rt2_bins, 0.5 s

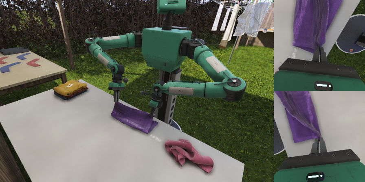R 554 -49 923, 33 22 -92, 94 0 34, 6. L 451 182 857, 12 -7 -99, -97 -24 -10, 4. Base. Camera 1099 567 1461, -68 -54 -49, -64 77 3

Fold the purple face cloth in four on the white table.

0 138 127 131 128 140 128 237 151 135 150 121 125 113 248 128 128 128
